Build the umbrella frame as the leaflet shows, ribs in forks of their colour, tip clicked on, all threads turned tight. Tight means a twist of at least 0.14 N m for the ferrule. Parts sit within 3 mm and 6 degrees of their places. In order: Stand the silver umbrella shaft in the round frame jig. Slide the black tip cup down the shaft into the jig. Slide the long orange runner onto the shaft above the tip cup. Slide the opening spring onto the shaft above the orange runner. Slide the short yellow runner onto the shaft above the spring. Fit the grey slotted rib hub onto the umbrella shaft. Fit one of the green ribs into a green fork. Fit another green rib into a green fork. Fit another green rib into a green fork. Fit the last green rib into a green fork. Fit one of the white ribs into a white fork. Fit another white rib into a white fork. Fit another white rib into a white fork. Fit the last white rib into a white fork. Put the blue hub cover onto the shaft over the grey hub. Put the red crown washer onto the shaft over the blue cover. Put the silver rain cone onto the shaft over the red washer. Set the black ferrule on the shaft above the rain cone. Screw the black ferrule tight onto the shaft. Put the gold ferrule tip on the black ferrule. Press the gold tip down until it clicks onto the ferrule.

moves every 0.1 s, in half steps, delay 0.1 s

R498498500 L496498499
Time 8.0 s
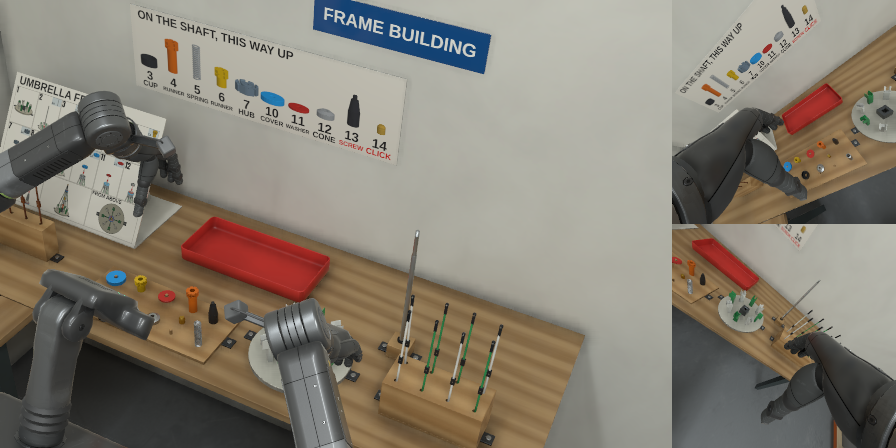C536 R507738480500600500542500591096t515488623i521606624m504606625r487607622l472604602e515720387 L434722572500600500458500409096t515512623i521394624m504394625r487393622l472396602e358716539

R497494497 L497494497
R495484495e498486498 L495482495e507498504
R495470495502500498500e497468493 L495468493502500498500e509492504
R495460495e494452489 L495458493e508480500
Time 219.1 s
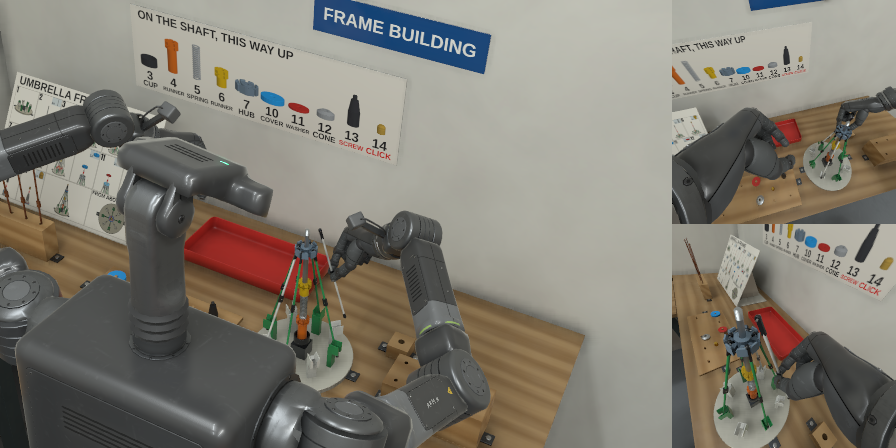C536 R515758568453588493479496598000t515538624i517554625m506545564r490542557l478542552e555733472 L456715569547586482464500407006t515468624i515438626m506456574r490460566l478461560e355691520

R500498498
hold
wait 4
R503498495
hold
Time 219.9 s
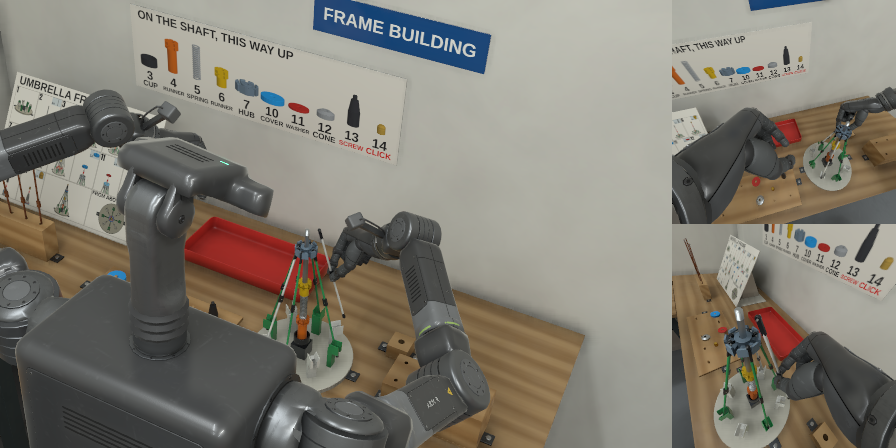C536 R514758568453588494479496598000t515538624i517554625m506545564r490542557l478542552e555733472 L456715569547586482464500407006t515468624i515438626m506456574r490460566l478461560e355691520

hold
R500496498
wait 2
R500496498497498497500
R500496498495496495500
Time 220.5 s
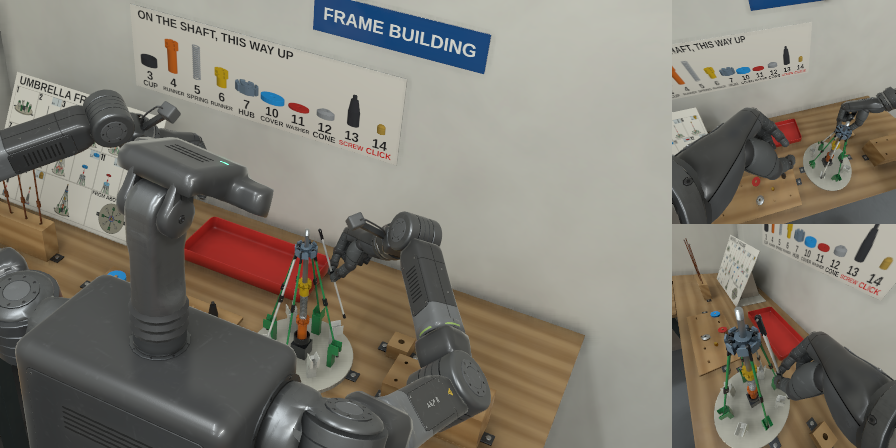C536 R515758568453588494479496598000t515538624i517554625m506545564r490542557l478542552e555733472 L456715569547586482464500407006t515468624i515438626m506456574r490460566l478461560e355691520

R498498500495496497500
R495502497496496499500
R491502496498498500500
R491502494
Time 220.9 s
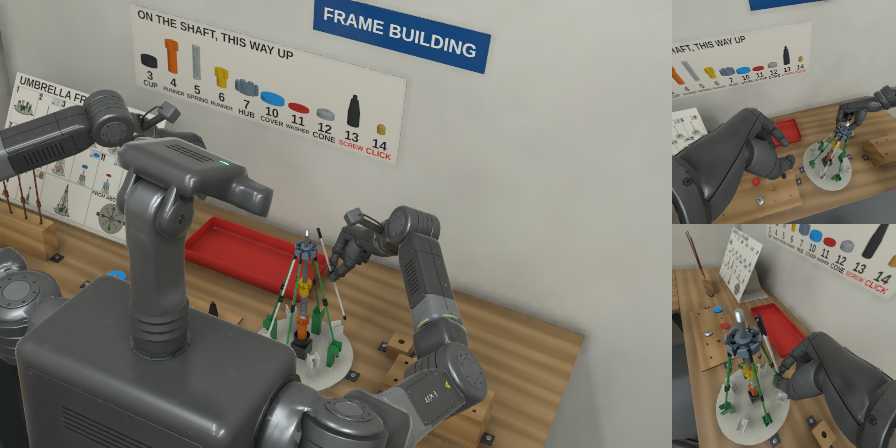C536 R514758568455589489476500597000t515538624i517554625m506545564r490542557l478542552e554731474 L456715569547586482464500407006t515468624i515438626m506456574r490460566l478461560e355691520

R491504494500500502500
R493506494
R495506497
R498508498
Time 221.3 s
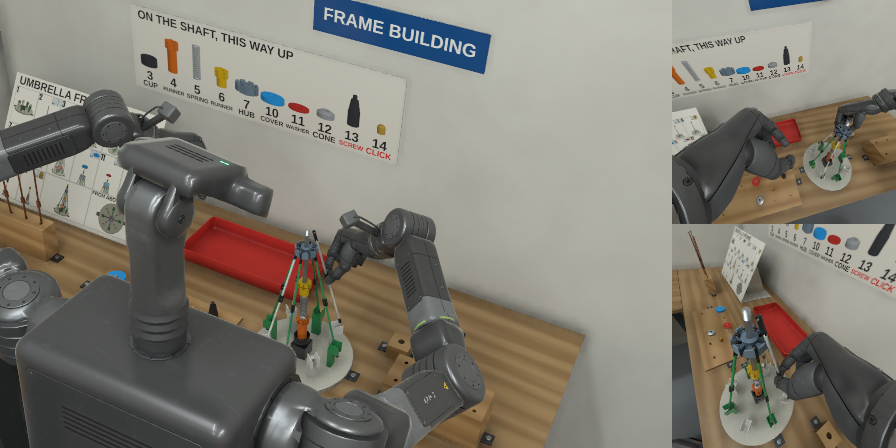C536 R512760567455588488476500597000t515538624i517554625m506545564r490542557l478542552e553732474 L456715569547586482464500407006t515468624i515438626m506456574r490460566l478461560e355691520

R500508498
R503508497
R503508497
R504510499
